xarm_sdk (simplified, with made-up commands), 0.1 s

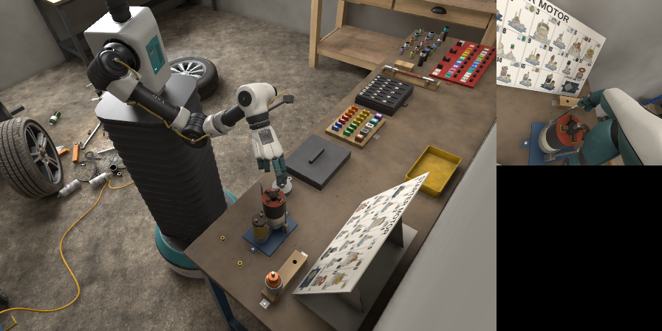R 545 -290 242, 2 -3 -100, 55 -84 4, 94, tips 15 -8 124, 24 101 125, 6 102 125, -10 40 66, -22 39 60. Base. Camera 705 -924 970, -24 64 -73, 96 26 -10
arm.set_servo_cartesian([545.2, -290.5, 242.4, 177.9, -0.1, 33.3])
arm.set_gripper_position(832)
arm.move_thumb(14.8, -7.6, 124.4)
arm.move_index(23.7, 101.1, 125.3)
arm.move_middle(6.0, 101.6, 125.3)
arm.move_ring(-9.6, 40.4, 65.7)
arm.move_little(-21.5, 39.0, 59.9)
base.move(0.0, 0.0, 0.0)

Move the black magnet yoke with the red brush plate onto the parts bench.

arm.set_servo_cartesian([546.6, -330.3, 230.5, 177.2, 0.1, 20.7])
arm.set_gripper_position(836)
arm.move_thumb(14.8, -7.7, 124.7)
arm.move_middle(6.0, 102.4, 125.1)
arm.move_ring(-9.6, 40.2, 65.0)
arm.move_little(-21.3, 39.0, 59.5)
base.move(0.1, 0.1, 0.0)
